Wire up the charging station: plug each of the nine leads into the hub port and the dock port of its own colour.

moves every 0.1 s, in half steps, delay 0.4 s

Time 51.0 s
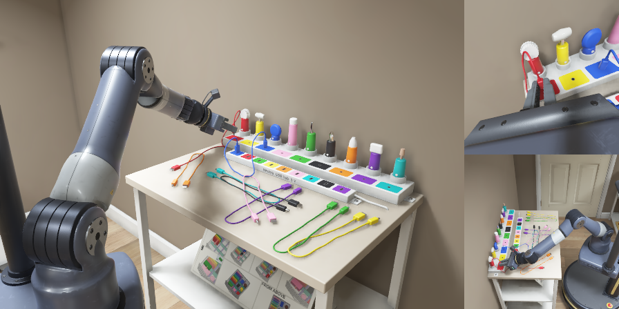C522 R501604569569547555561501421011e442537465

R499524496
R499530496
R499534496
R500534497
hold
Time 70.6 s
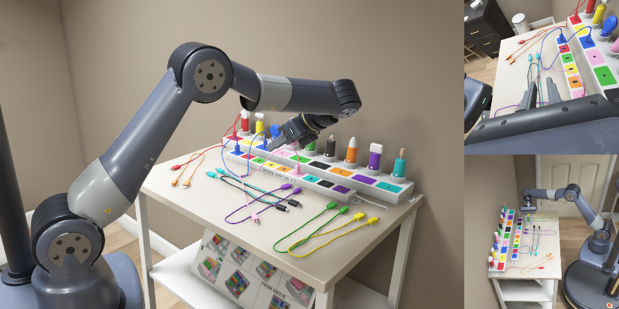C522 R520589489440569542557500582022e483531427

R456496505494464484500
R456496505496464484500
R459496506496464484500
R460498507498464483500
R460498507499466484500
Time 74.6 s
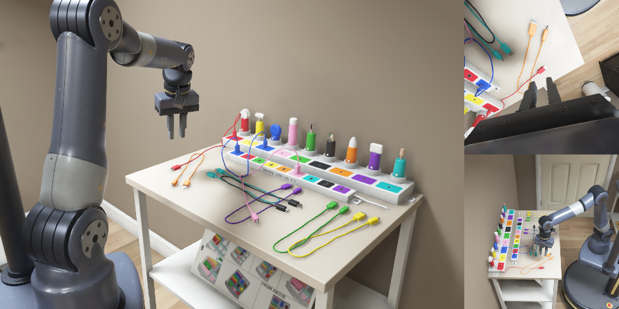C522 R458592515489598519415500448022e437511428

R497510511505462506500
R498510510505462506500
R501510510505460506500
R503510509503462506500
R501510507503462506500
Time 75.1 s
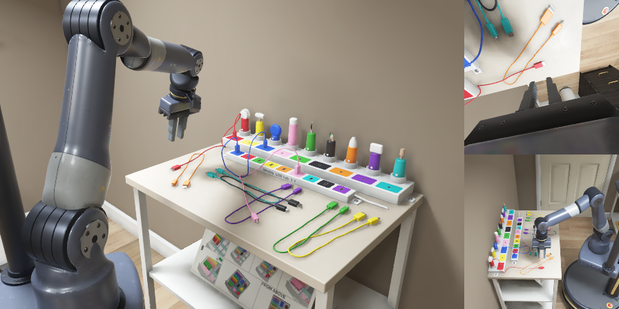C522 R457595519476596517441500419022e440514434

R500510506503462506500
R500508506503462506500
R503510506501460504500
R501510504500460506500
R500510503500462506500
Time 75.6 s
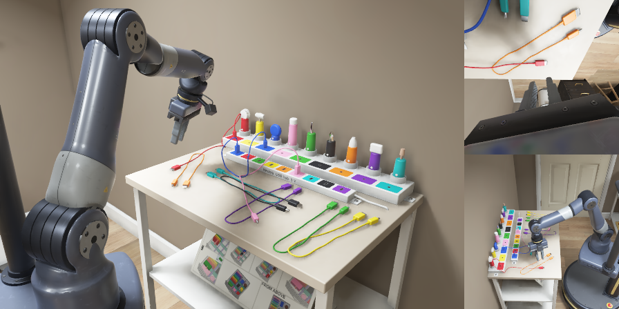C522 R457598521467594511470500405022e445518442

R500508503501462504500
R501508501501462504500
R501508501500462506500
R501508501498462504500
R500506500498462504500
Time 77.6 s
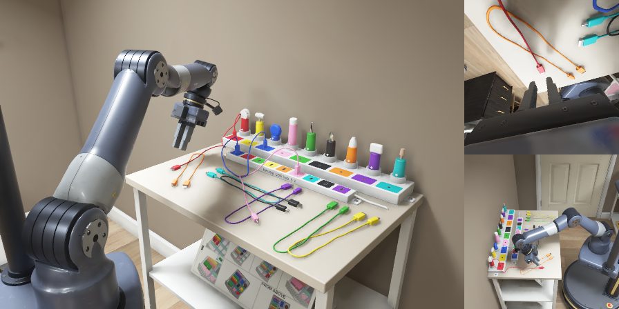C522 R458604524470589465576500435022e449540466

hold
hold
R492534486
R487568477
R488562481
R495536494
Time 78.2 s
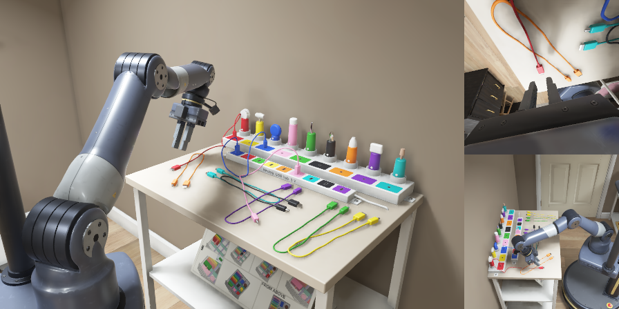C522 R458604524471589464578500438022e449540467

R499518499
R500510497
R500504497
hold
hold
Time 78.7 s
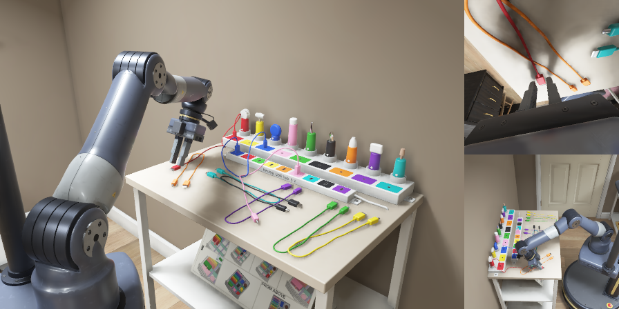C522 R456617521471588463578500438022e448540466

R499498499500498500478
hold
hold
hold
hold
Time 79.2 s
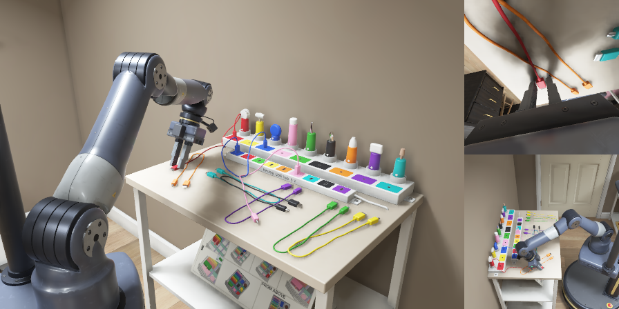C522 R456618521471588463579500438022e448540467

hold
hold
hold
R500496497
R500490497
R499482499
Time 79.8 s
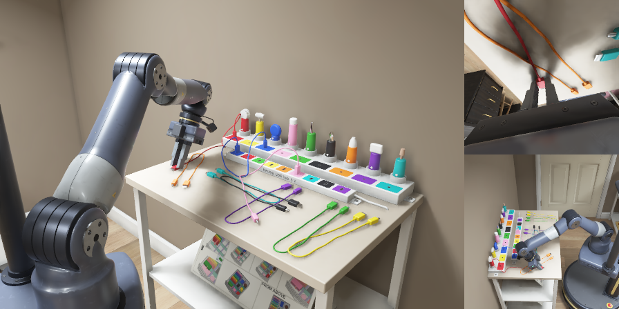C522 R456618521471588463579500438015e448540467

R500472500
R500474500
R500486497
hold
hold
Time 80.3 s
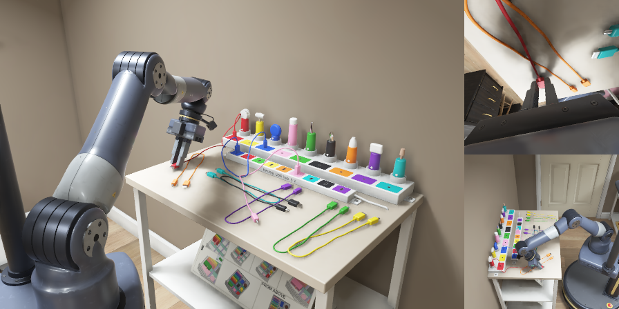C522 R456614521471589463579500438015e448539466

hold
R499494499
R499490499500502500500
R499482496500510500500
R499478496499520501500
R496476493499530501500
R495478491500536503500
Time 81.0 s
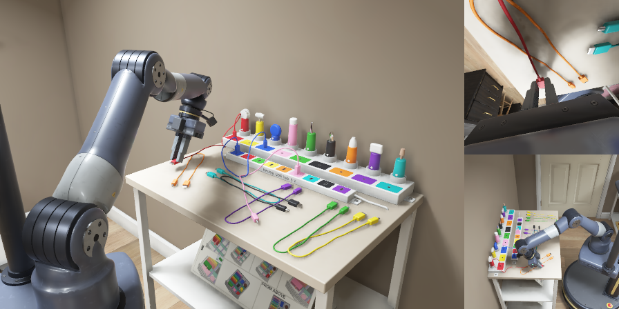C522 R456612521471588463579500438015e448539465

R495476488500540503500
R493480487499540501500
R491482484499540501500
R491484481499540501500
R492486480499538501500
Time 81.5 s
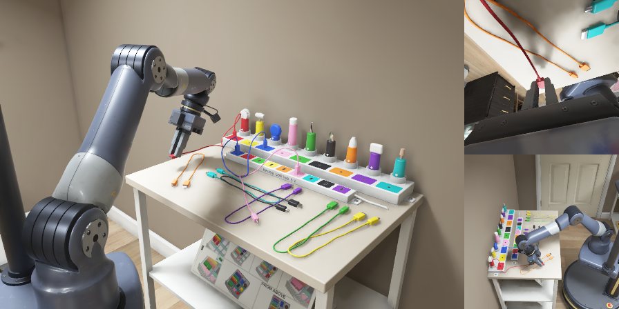C522 R455607520462588471561501421015e449533460

R491488478501538501500
R491488478501540501500
R492490477500540500500
R497492476500540500500
R497494476500538500500
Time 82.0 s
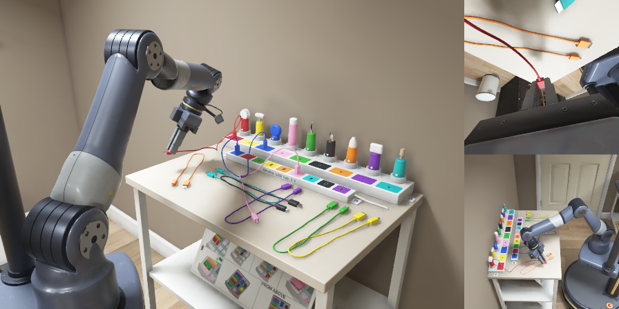C522 R453603515452587488525500403015e449525450

R499494476500538500500
R502494476499538499500
R507494475499540499500
R511496476500540497500
R514496479500538497500
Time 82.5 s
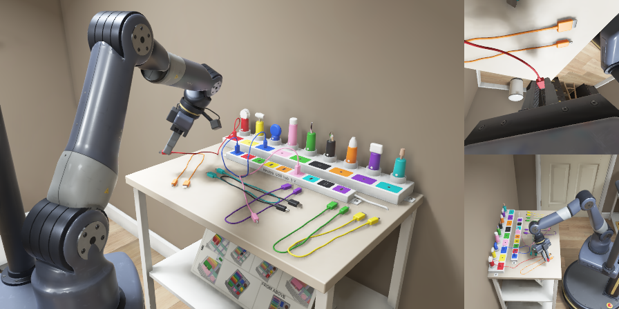C522 R452601510450587505492501400015e446516437

R516496482499538496500
R519496485497540497500
R522496488497540497500
R521498494499538496500
R523498498497538494500
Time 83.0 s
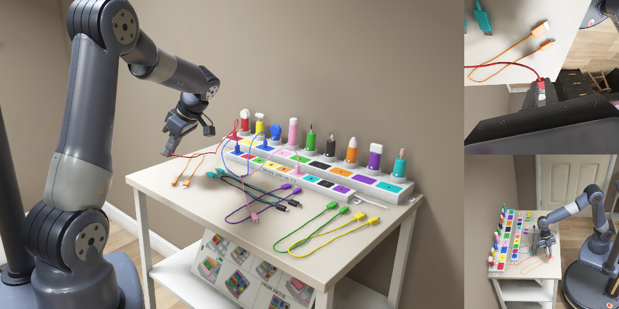C522 R454601504456587522456500410015e442511426

R524498499496538496500
R524496502495538494500
R523498504493540495500
R522498506493540495500
R522498506493538495500
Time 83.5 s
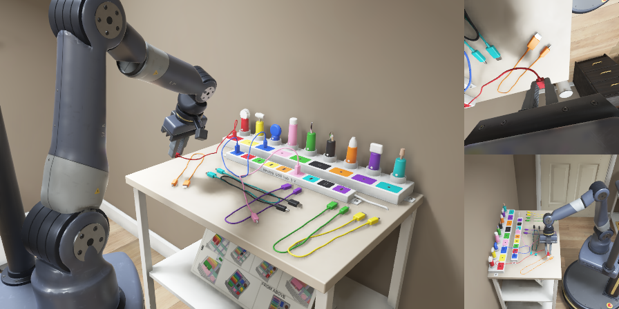C522 R461600503471590534424500435015e439508420

R521496508493538495500
R521498508492538497500
R521498508490538498500
R521498511489538497500
R521498511489538497500
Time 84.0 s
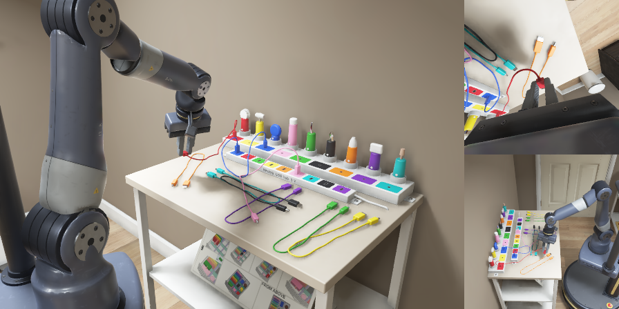C522 R467600505488593535406500466015e437508419

R521498511489538500500
R519498509487538501500
R519498512487536501500
R519498512487536501500
R519500512486536502500
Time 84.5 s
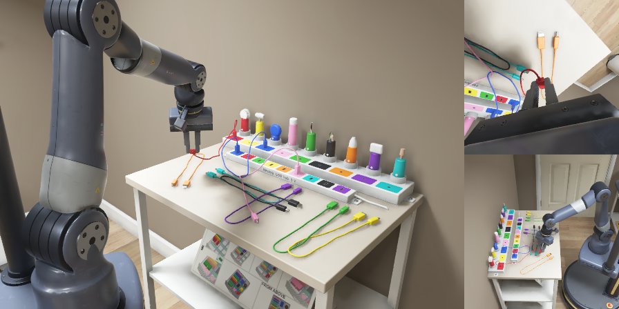C522 R472599508501596527400500501015e438509423

R518498511486536505500
R518498511486536505500
R521498511487536507500
R519498512486536508500
R519498512485536511500
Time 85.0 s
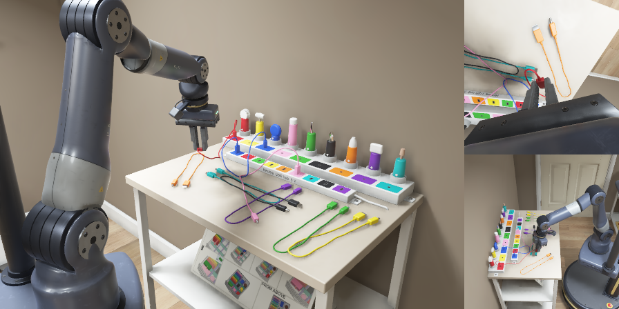C522 R477599511505599515405500532015e441513432

R518500513485534511500
R519500512487534512500
R519498512487536512500
R519498512488534514500
R517498512490534515500
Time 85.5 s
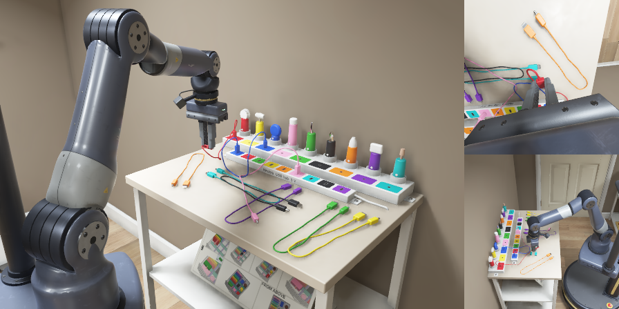C522 R483599515499600499423500564015e448520443

R518498511490534515500
R517498512491532517500
R518500513491534517500
R518500513492534518500
R517498512494534520500
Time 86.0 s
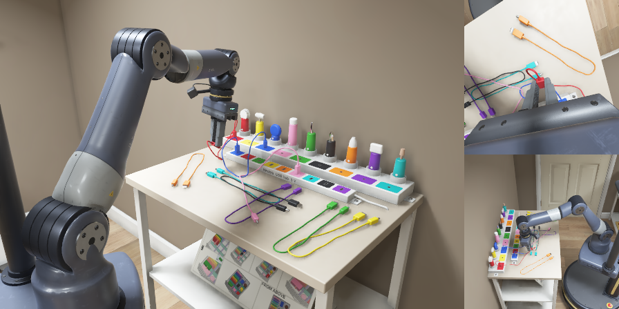C522 R488599519483598490447500585015e456530452

R517498512495534521500
R518498513495534521500
R518498513496532523500
R517498512499532523500
R515498513501532521500
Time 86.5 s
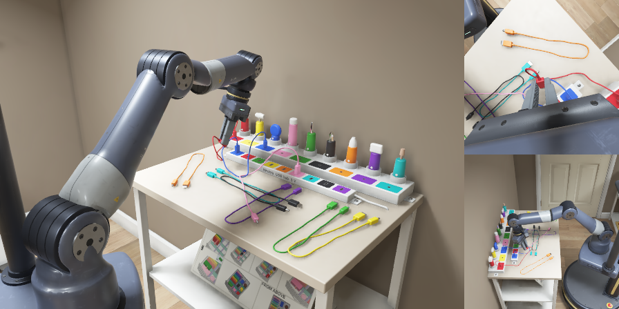C522 R493599523463593492477500597015e467541458

R515498513501534521500
R516498515502534523500
R518498513505534523500
R517498512506532521500
R517498512506532521500
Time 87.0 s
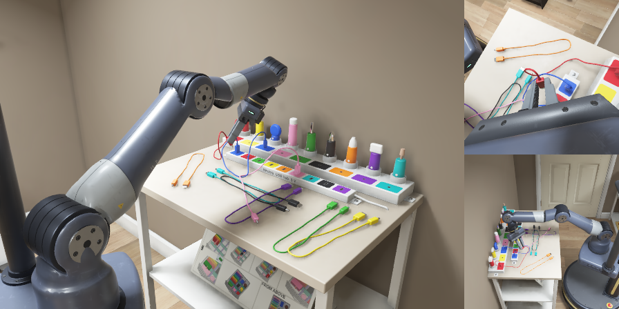C522 R498598527444583504507500600015e476552460

R518500513508532520500
R516502515509532522500
R515502513511532520500
R514506512512532519500
R511510509514532517500
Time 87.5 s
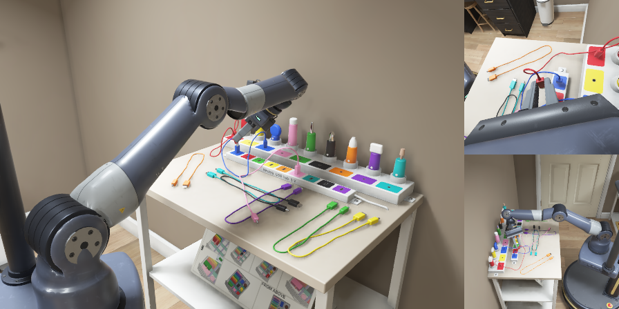C522 R503599531433569527537499593015e482554456

R510516507514532517500
R506518503511526515500
R503520500508518509500
R500512497504510504500
R500506497
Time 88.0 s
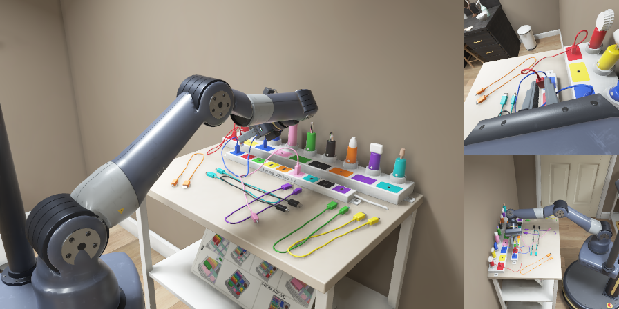C522 R506601534433554551560499580015e484549450

R499502499
hold
hold
hold
R500498497
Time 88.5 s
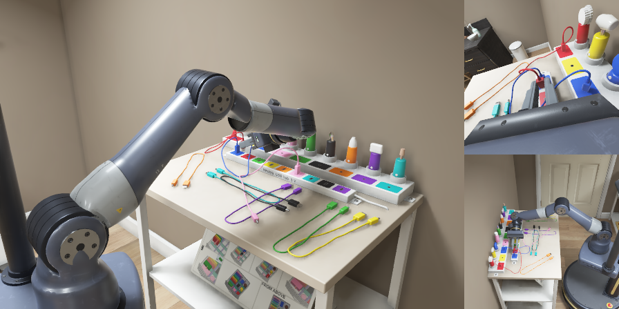C522 R507605535437547562570500572015e484547448

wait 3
R499506499
R500512497501500501500
R503510494
R505502490
R510498485
R515496481
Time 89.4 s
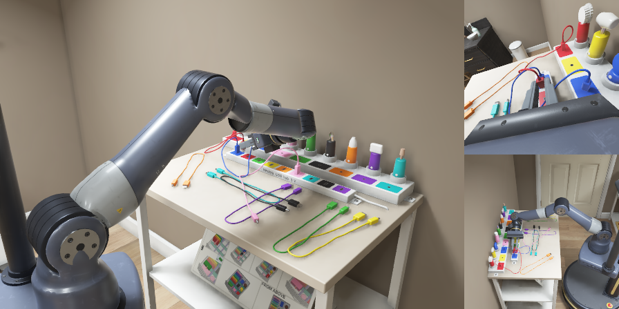C522 R507606535437547561569500572015e485548449

R515496484
R507498490
R503500494
R500502497
R499506496
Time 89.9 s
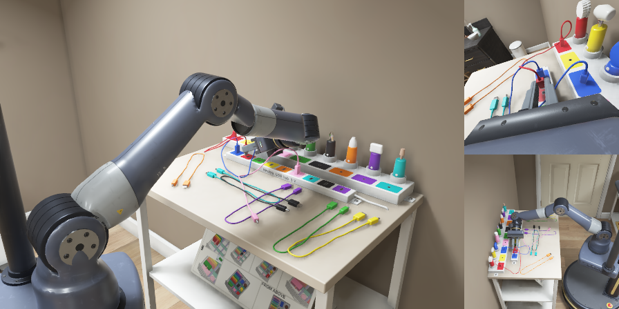C522 R510607532436546562569500572015e487549447

R497510497
R499516496
R500522497
R500530497
R499534499
